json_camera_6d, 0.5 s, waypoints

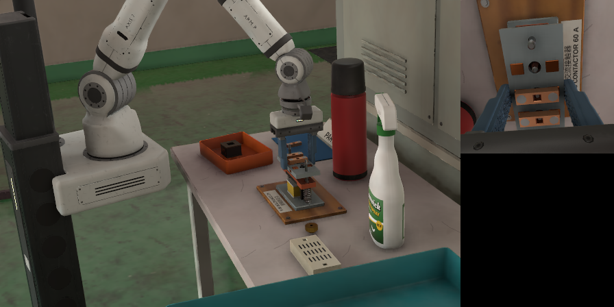R 155 18 1760, 7 93 35, -96 15 -22, 56. Camera 1553, -8 -93 -36
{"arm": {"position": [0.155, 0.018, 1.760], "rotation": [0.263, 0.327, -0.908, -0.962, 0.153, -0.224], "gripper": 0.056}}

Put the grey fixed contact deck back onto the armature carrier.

{"arm": {"position": [0.155, 0.029, 1.764], "rotation": [0.263, 0.325, -0.908, -0.962, 0.154, -0.224], "gripper": 0.046}}
